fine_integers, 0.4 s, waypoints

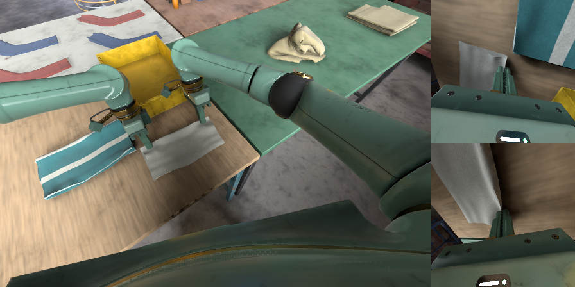R 528 -39 818, -27 -9 -96, 91 31 -28, 3. L 462 150 818, -28 -10 -95, 90 31 -30, 3. Base. Camera 159 -13 1289, 48 -10 -87, -20 -98 0
52786,-3950,81835,-17200,-24047,3433,253,46178,15006,81845,-17148,-23912,3654,258,0,0,0

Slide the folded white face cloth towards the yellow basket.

52909,-3840,82216,-17173,-24063,3438,2555,46224,15027,82200,-17146,-23914,3653,2617,5,1,0
